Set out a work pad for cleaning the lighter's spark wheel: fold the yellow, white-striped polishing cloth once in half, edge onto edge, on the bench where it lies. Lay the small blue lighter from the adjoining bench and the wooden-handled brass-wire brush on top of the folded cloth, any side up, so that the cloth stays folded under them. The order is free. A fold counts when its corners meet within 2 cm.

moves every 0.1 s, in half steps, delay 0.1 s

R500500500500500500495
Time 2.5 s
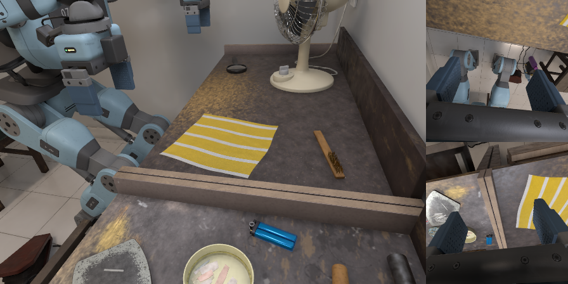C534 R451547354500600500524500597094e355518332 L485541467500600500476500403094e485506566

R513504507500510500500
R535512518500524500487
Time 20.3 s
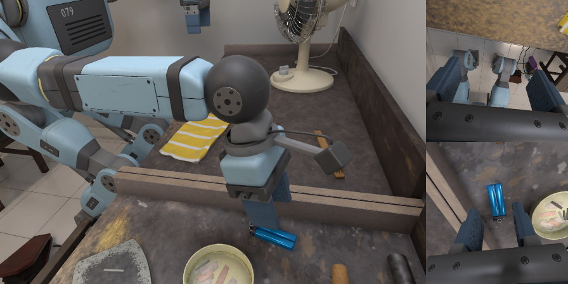C534 R515578314524596486451500413043e411532358 L485541467500600500476500403094e485506566

R507548498
R506540497
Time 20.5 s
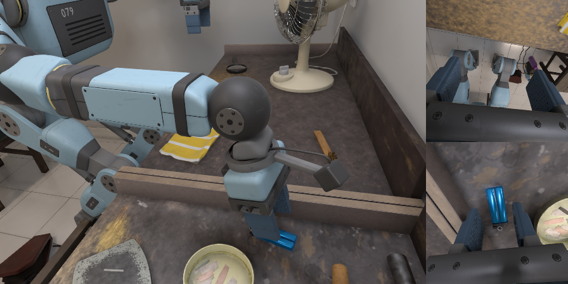C534 R516584314524596487452500412043e412534359 L485541467500600500476500403094e485506566

R506532497
R503518497
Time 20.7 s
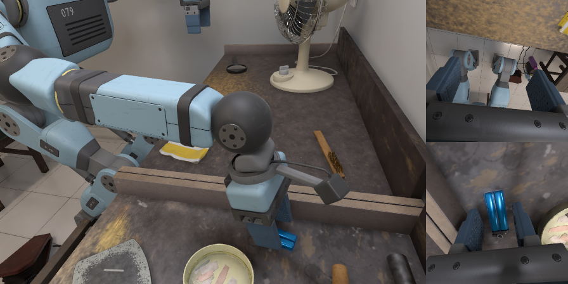C534 R517588314524596487452500412043e414535361 L485541467500600500476500403094e485506566

hold
hold
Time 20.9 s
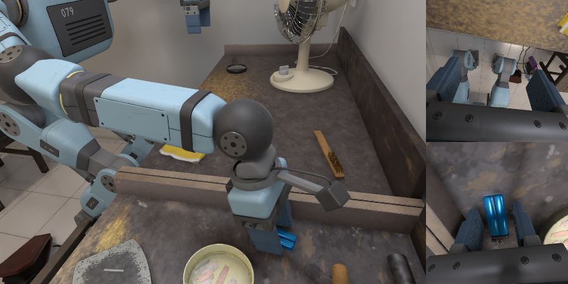C534 R517589314524596487452500412043e416536362 L485541467500600500476500403094e485506566

R500500500500500500476
hold
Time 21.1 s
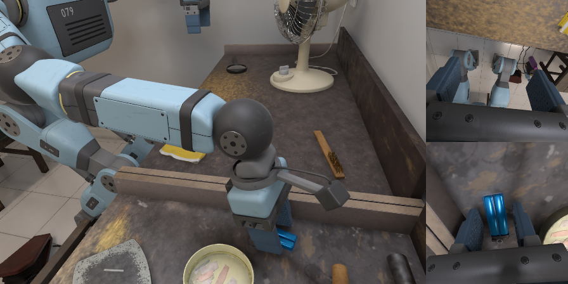C534 R517589314524596487452500412043e416536362 L485541467500600500476500403094e485506566

hold
hold
hold
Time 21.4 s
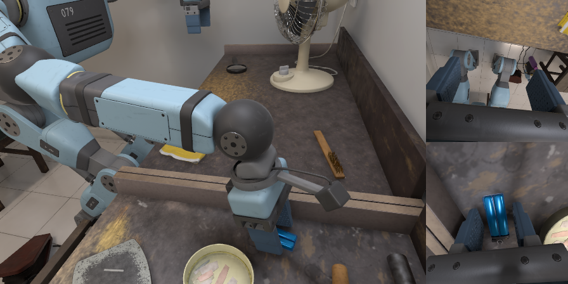C534 R517590314524596487452500412043e416536362 L485541467500600500476500403094e485506566

hold
hold
